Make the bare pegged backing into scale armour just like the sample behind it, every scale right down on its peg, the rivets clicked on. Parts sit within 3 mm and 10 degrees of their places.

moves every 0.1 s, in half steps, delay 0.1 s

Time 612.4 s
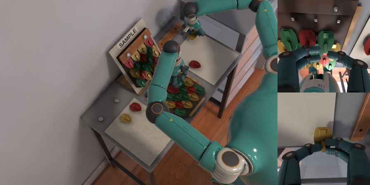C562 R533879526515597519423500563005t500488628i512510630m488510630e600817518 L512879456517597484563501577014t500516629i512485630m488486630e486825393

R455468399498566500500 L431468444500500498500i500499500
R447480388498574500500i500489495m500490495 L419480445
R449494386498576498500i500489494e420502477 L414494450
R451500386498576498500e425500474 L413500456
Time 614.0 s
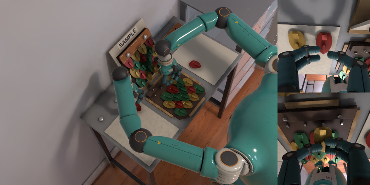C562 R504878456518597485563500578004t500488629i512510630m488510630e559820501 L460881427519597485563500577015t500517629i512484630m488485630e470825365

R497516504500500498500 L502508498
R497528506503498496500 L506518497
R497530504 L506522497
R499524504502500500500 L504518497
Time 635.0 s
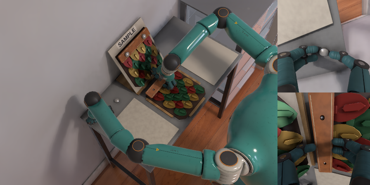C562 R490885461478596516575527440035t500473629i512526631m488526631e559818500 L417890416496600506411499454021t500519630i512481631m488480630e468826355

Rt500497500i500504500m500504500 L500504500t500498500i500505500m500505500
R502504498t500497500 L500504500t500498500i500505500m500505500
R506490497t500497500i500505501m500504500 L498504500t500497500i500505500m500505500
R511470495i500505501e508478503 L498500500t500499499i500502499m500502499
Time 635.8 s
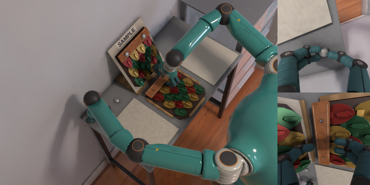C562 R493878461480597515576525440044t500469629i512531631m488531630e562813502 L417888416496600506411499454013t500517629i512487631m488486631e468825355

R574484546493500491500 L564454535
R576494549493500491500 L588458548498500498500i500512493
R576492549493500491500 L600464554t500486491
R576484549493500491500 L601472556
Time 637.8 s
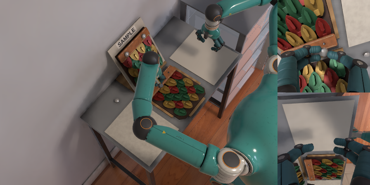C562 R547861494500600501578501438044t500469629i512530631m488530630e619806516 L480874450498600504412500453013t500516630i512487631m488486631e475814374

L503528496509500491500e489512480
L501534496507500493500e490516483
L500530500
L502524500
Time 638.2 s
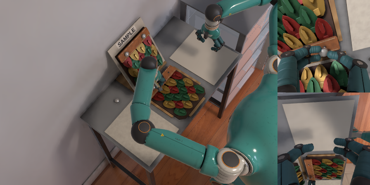C562 R547861494500600501578501438044t500469629i512530631m488530630e619806516 L480878450502600508412506453013t500516630i512487631m488486631e473817371

L500520500
L500516500
L500514500
L500518500
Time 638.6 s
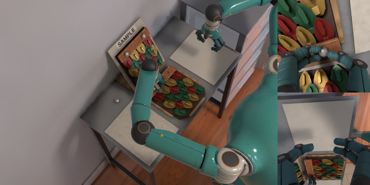C562 R547861494500600501578501438044t500469629i512530631m488530630e619806516 L480882450503600509412506454013t500516629i512487631m488486631e473819371

L500520500
L500520498
L500520498t500487494i500513493m500513493
hold
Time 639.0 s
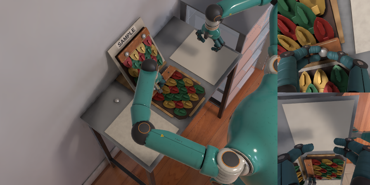C562 R547861494500600501578501438044t500469629i512530631m488530630e619806516 L480883450502600509412506454013t500516628i512486631m488485631e473819371

hold
L500504498
L500496498
L500494498
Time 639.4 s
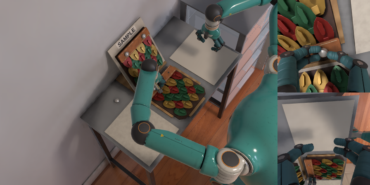C562 R547861494500600501578501438044t500469629i512530631m488530630e619806516 L480883450503600508412506454013t500516629i512486631m488485632e473819371

Lt500486492
hold
hold
L500490502
L500480500
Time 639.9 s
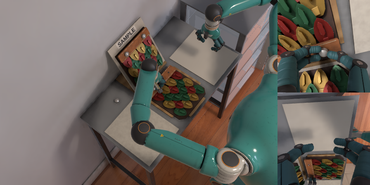C562 R547861494500600501578501438044t500469629i512530631m488530630e619806516 L480882450503600508412506454013t500516630i512487631m488486632e473819371

L500476500t500485490i500512494m500512493
L500476500
L498472502495500505500
L496470501491500509500
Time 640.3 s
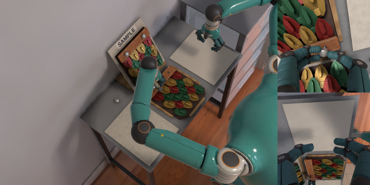C562 R547861494500600501578501438044t500469629i512530631m488530630e619806516 L480878450503600508412506454013t500516630i512487631m488486632e473817371

L498482502493500507500
L500494502
hold
hold
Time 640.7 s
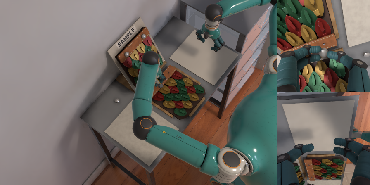C562 R547861494500600501578501438044t500469629i512530631m488530630e619806516 L480874450498600504412500453013t500516630i512487631m488486632e475814373

L504516499
L506532497
L504536497
L502530500
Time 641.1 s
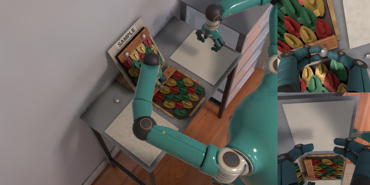C562 R547861494500600501578501438044t500469629i512530631m488530630e619806516 L480877449498600504411500453013t500516630i512487631m488486632e474815373

L502524500t500485489i500511494m500511494
L500520500
L498516500
L500514500
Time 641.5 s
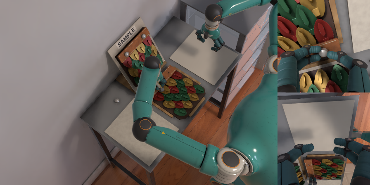C562 R547861494500600501578501438044t500469629i512530631m488530630e619806516 L481882449498600504412500453013t500516629i512486631m488486632e474818373

L500516500
L500518500
L502516500498500500500t500488493i500514492m500514492
hold
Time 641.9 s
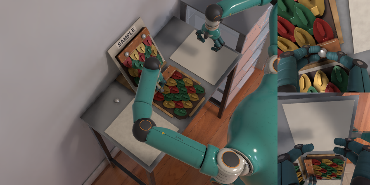C562 R547861494500600501578501438044t500469629i512530631m488530630e619806516 L480883449498600505412500453013t500514626i512485632m488484632e474819373

hold
L500506498
L500496498
L502494500
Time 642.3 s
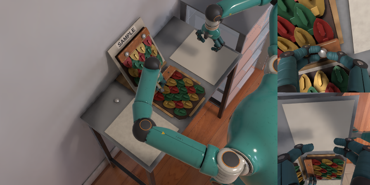C562 R547861494500600501578501438044t500469629i512530631m488530630e619806516 L480883449498600504412500453013t500515626i512485632m488484632e474819373

hold
hold
hold
L500490500
L500480500
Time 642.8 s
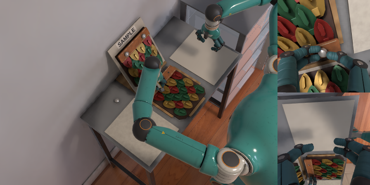C562 R547861494500600501578501438044t500469629i512530631m488530630e619806516 L481883449498600504412500453013t500515627i512485632m488484632e474818374

L500476500t500488494
L498476500
L496472501
L494470501
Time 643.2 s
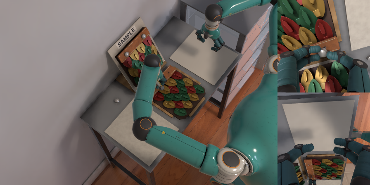C562 R547861494500600501578501438044t500469629i512530631m488530630e619806516 L481879449498600504412500453013t500515627i512485632m488485632e474816373

L496480501
hold
L500500500
hold
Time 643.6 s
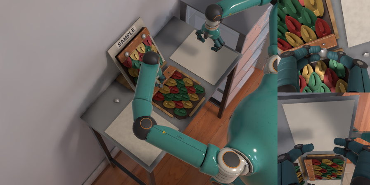C562 R547861494500600501578501438044t500469629i512530631m488530630e619806516 L480874450498600504412500453013t500515628i512486632m488485632e475814373

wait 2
L498516498503500504500
L499532494507500509500
L499538494505500509500
L500532498
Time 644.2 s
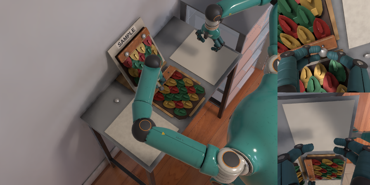C562 R547861494500600501578501438044t500469629i512530631m488530630e619806516 L479877449495600506412498453013t500515628i512486632m488485632e474815372

L500524502
L500520500
L500516500
L500514500
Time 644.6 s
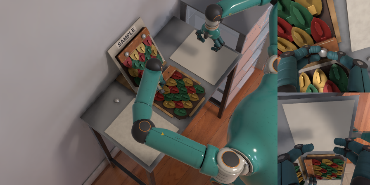C562 R547861494500600501578501438044t500469629i512530631m488530630e619806516 L479882449493600507412497453013t500515628i512486632m488485632e473818372

L500520500
L498520500
Lt500486491m500512494
hold
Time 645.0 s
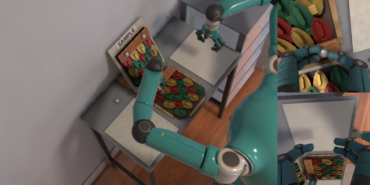C562 R547861494500600501578501438044t500469629i512530631m488530630e619806516 L480884449493599507412497453013t500516629i512487630m488486630e473818372

Lm500511496
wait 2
L496504497
L496496497
L498496500
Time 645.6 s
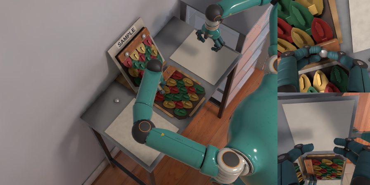C562 R547861494500600501578501438044t500469629i512530631m488530630e619806516 L480884449493599507412497453013t500516629i512487631m488486631e473818372

L498496500
R500500500
Lt500485490
hold
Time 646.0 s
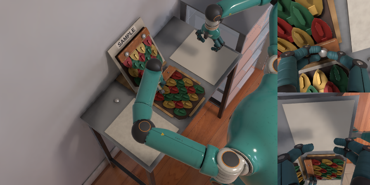C562 R547861494500600501578501438044t500469629i512530631m488530630e619806516 L480883449493600507412497453013t500516629i512486631m488485632e473818372

L498494500503500496500
L498488500507500491500
L498490500512500485500e489500474
L500492498517500480500
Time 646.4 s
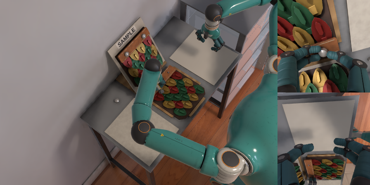C562 R547861494500600501578501438044t500469629i512530631m488530630e619806516 L479882449496599509412500453013t500515629i512486632m488485632e473818370

L500496498512500485500
hold
hold
L500506502502500498500
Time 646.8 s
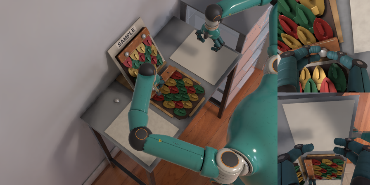C562 R547861494500600501578501438044t500469629i512530631m488530630e619806516 L479881449505598517412512454013t500515629i512486632m488485632e471819365

L500512500
L500514498
L502512500
L502510500
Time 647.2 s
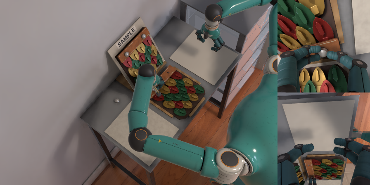C562 R547861494500600501578501438044t500469629i512530631m488530630e619806516 L479882449506598518412514454013t500515629i512486632m488485632e470820364

L500512500
L500514500
L500516500
L500518500
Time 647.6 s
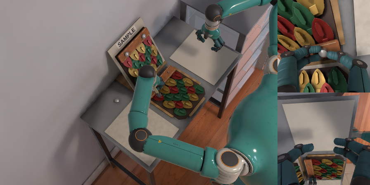C562 R547861494500600501578501438044t500469629i512530631m488530630e619806516 L480884449506598518412514454013t500515629i512486631m488485631e470821364

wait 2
L500506500
L500496500t500485489m500511496
L500494500
hold
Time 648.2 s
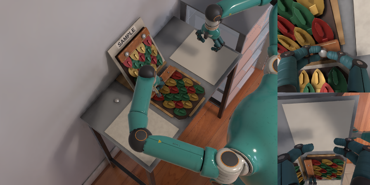C562 R547861494500600501578500438044t500469629i512530631m488530630e619806516 L480884449506598518412514454013t500515629i512486632m488485632e470821364

hold
hold
hold
Lt500492495i500507497m500506498
L500500500t500501500i500501500m500501500
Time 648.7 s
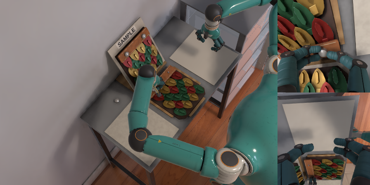C562 R547861494500600501578501438044t500469629i512530631m488530630e619806516 L480883449506598518412514454012t500515629i512486632m488485632e470821364

Lt500502500i500498500m500498500
L500502500t500503500i500497500m500497500
Lt500504500i500495500m500495500
L500498500t500507500i500492499m500493499
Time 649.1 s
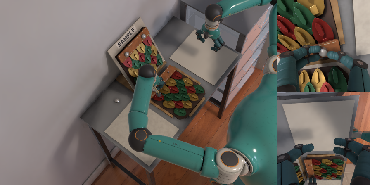C562 R547861494500600501578501438044t500469629i512530631m488530630e619806516 L480883449506598518412514454016t500517629i512484632m488483632e470821364

L500480500t500505500i500494499m500495499
L498462498
L487456488
L471460478498500502500
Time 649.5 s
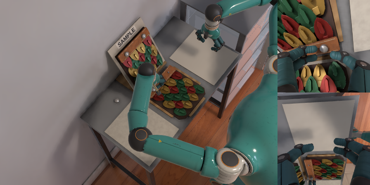C562 R547861494500600501578501438044t500469629i512530631m488530630e619806516 L479878449506598518412514454028t500523629i512478631m488478631e470819364

L443474462494500503500
L418492453491500505500
L403512455491500507500
L397524468491500507500
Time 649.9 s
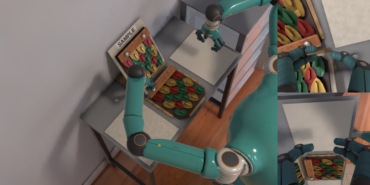C562 R547861494500600501578501438044t500469629i512530631m488530630e619806516 L465874440503599514412509453028t500523629i512478631m488478631e469816359

L395530488491500507500
L398530504491500507500
L422528512493500507500
L450524513
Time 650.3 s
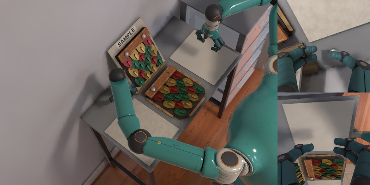C562 R547861494500600501578501438044t500469629i512530631m488530630e619806516 L443880438499600507412502453028t500523629i512478631m488478631e470820362

L477516509
L494506503500500502500
hold
L500498500500500502500
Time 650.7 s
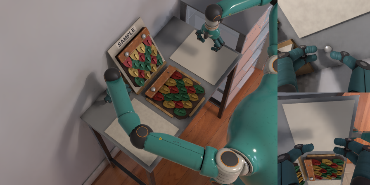C562 R547861494500600501578501438044t500469629i512530631m488530630e619806516 L439883439497600506412501453028t500523629i512478631m488478631e471822368

L498500502
L486504500
L478510499500500502500
L482514500
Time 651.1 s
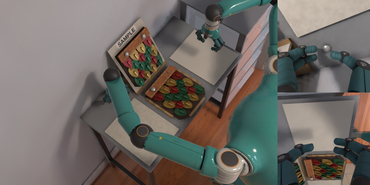C562 R547861494500600501578501438044t500469629i512530631m488530630e619806516 L438883439497600506412500453028t500523629i512478631m488477631e471822368

L494516501
L498518502
L500520502
L500520500
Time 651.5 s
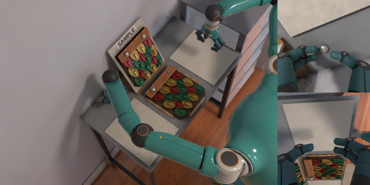C562 R547861494500600501578501438044t500469629i512530631m488530630e619806516 L435886439496600506412499453028t500523629i512478631m488477631e472824370

L500516500
hold
hold
hold
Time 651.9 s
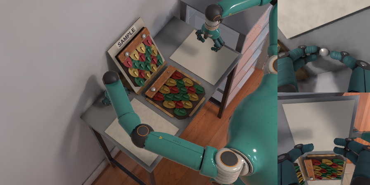C562 R547861494500600501578501438044t500469629i512530631m488530630e619806516 L435890439496600506412499453028t500523629i512478631m488477631e472826370

L500502502t500493500i500506499m500506499
hold
L500504500
Li500505500m500505500
L500504500i500505500m500505500
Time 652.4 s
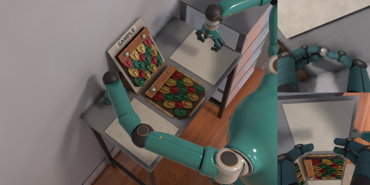C562 R547861494500600501578501438044t500469629i512530631m488530630e619806516 L435890440496600506412499453016t500517629i512483630m488483630e472826370

Lt500498500i500505500m500505500
L500504500t500502500i500501500m500505500
L500500500t500499499i500502499m500502499
L500482498t500493496i500506497m500505497
L503460496t500488493i500509495m500508495
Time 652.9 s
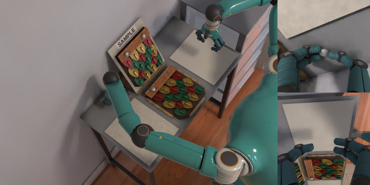C562 R547861494500600501578501438044t500469629i512530631m488530630e619806516 L435890440496600506412499453013t500517629i512486631m488487631e472826370

L513450490t500491495i500507496m500506496
L531452478t500489494i500509496m500508496
L561456468e484462441
L588458463t500488493i500510495m500509495e486456438
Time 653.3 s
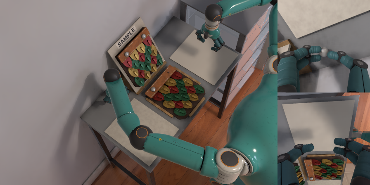C562 R547861494500600501578501438044t500469629i512530631m488530630e619806516 L439881437496600506412499453013t500517629i512487630m488487631e470821365

L603464484498500498500m500510495e493466461
L605472514t500486492i500511494m500511494
L601490542496500497500t500486491i500512493
L593494561m500512493
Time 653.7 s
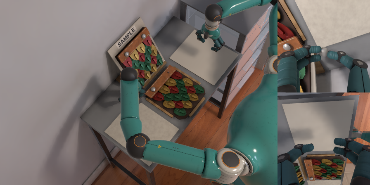C562 R547861494500600501578500438044t500469629i512530631m488530630e619806516 L459874434496600506412499453012t500516630i512487631m488487631e469814357

L587500572498500498500
L582500580
L580500583498500498500
L577500585
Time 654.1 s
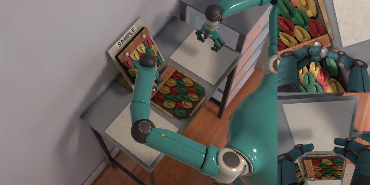C562 R547861494500600501578501438044t500469629i512530631m488530630e619806516 L478873449497600504412499453012t500516630i512487631m488487631e474813372

L575500587500500498500
L570502582
L554502564
L535504541
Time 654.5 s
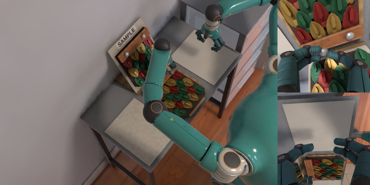C562 R547861494500600501578501438044t500469629i512530631m488530630e619806516 L494873467498600503412500453012t500516630i512487631m488487631e486814391

L515504520
hold
hold
hold
